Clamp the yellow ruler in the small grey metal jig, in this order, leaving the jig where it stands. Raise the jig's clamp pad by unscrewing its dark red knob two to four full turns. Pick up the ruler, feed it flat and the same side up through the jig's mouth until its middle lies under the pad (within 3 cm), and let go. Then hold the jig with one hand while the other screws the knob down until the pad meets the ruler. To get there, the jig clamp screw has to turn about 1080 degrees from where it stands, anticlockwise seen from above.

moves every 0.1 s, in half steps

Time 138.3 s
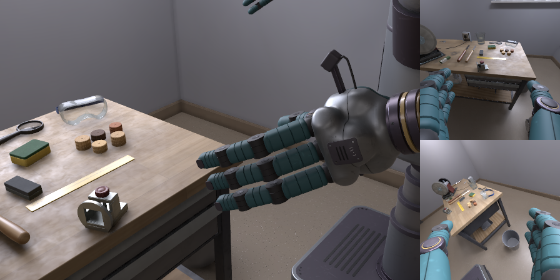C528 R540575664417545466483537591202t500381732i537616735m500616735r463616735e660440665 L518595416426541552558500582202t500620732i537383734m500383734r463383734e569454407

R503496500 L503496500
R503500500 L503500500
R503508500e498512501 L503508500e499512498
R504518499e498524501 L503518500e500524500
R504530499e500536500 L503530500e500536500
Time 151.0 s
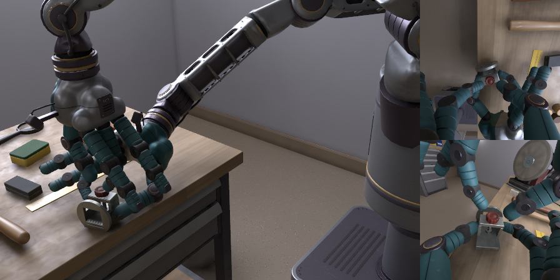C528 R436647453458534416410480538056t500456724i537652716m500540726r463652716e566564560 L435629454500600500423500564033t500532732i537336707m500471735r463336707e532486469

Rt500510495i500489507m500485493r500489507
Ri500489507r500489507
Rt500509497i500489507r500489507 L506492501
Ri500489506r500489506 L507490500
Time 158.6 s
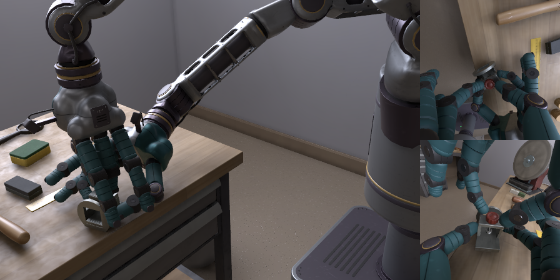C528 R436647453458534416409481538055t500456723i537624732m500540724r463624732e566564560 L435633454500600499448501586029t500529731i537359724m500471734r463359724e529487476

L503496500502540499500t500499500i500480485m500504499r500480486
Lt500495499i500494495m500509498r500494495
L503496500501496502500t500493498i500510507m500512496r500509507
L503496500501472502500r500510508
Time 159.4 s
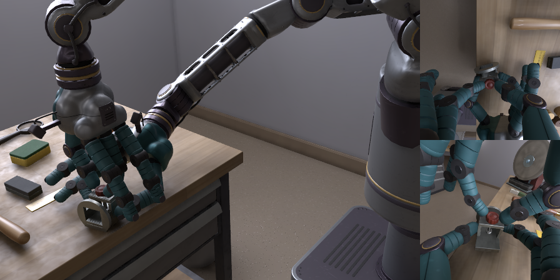C528 R436647453458534416409481538055t500456723i537624732m500540724r463624732e566564560 L435633454500600501417500555025t500527731i537360724m500474734r463359724e528488480

L502496503498390501500i500511506r500511506e484512532
L502496503498394501500t500495499i500509504m500510497r500506503
L502496503500428500500t500498500i500499500m500504499r500498499
L502496503499470498500t500501500i500493496m500499500r500493497
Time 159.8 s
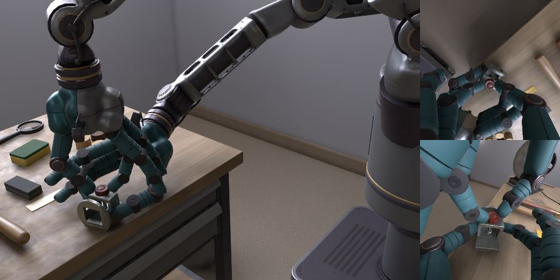C528 R435647453458534416409481538056t500456723i537624732m500540724r463624732e566564560 L435633454500600501401500486025t500527731i537370729m500474734r463368729e527488486

Lt500501500e484516519
L502498503498506501500t500502500i500496498m500498500r500497498
L502498503498540501500m500499500
L504496499500582500500
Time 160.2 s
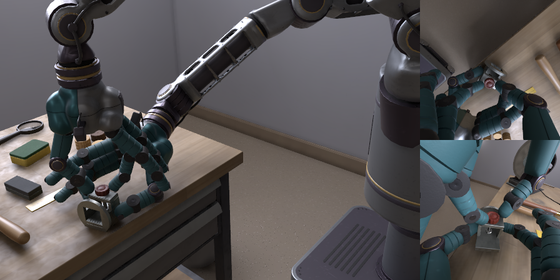C528 R436647453458534416409481538056t500456723i537624732m500540724r463624732e566564560 L435633455500600500401500487029t500528731i537362725m500471734r463362726e526488487

L503496498500608500500
L502494496500612500500
L503494500502610499500
L503494500503610500500m500501499
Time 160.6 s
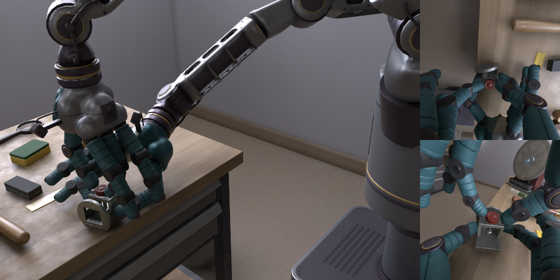C528 R436647453458534416409481538055t500456723i537624732m500540724r463624732e566564560 L435633455500600499427501568030t500529731i537362725m500471734r463362725e528487481

L503496500503596500500i500473481m500500501r500474481
L503496500503554500500t500497499i500476484m500505499r500477484
L503496500502516499500t500494498i500492494m500510497r500492494
Lt500492498i500507506m500513496r500510508
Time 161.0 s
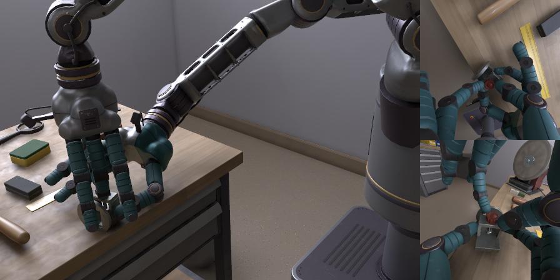C528 R436647453458534416409481538055t500456723i537624732m500540724r463624732e566564560 L435633455500600500465500594028t500528731i537342712m500472734r463342712e529487477

L503496500500482500500i500510508r500510508
L503494500501442502500t500493498i500510507r500511507
L503494500501406502500i500509506r500511507
L503496500498390501500t500493498i500504502m500512496r500511507
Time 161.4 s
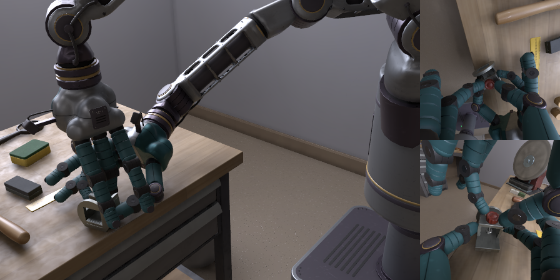C528 R436647453458534416409481538055t500456723i537624732m500540724r463624732e566564560 L435633454500600501441500581026t500527731i537357723m500473734r463355722e528487480

L502496503497390500500r500511506
L502496503497390500500i500495497r500509505
L502496503498392501500i500493495r500506503e484516532
L502494503498420501500t500497499i500497498m500505498r500499500
